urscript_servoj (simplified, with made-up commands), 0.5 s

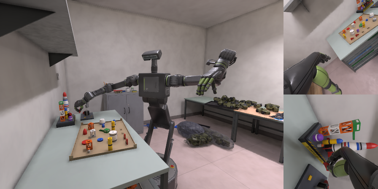R joints 41 68 -49 85 21 -87 47, 435 -626 110, -38 -48 -79, 73 -68 5, 0, tips 15 41 123, 24 54 125, 6 53 125, -10 43 56, -22 42 51. L joints 104 80 -75 73 111 -90 -41, 442 500 365, 1 -1 -100, -76 65 -1, 96, tips 15 12 123, 21 -106 124, 4 -106 125, -13 -107 122, -28 -104 102. Torso joints 444. Base. Camera 1218 533 459, -86 -49 -15, -49 87 0
right: servoj([0.7072, 1.1914, -0.8485, 1.4790, 0.3639, -1.5157, 0.8253])
right: rq_move(255)
right: set_thumb([0.015, 0.041, 0.123])
right: set_index([0.024, 0.054, 0.125])
right: set_middle([0.006, 0.053, 0.125])
right: set_ring([-0.010, 0.043, 0.056])
right: set_little([-0.022, 0.042, 0.051])
left: servoj([1.8118, 1.3888, -1.3143, 1.2815, 1.9358, -1.5751, -0.7119])
left: rq_move(0)
left: set_thumb([0.015, 0.012, 0.123])
left: set_index([0.021, -0.106, 0.124])
left: set_middle([0.004, -0.106, 0.125])
left: set_ring([-0.013, -0.107, 0.122])
left: set_little([-0.028, -0.104, 0.102])
set_torso([0.444])
set_base([0.000, 0.000, 0.0000])

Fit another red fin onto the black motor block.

right: servoj([0.7380, 1.1806, -0.8457, 1.2933, 0.4164, -1.6598, 0.9523])
right: rq_move(254)
right: set_thumb([0.021, 0.084, 0.095])
right: set_index([0.018, 0.033, 0.114])
right: set_middle([0.004, 0.029, 0.108])
right: set_little([-0.021, 0.041, 0.051])
set_base([0.000, 0.000, 0.0001])
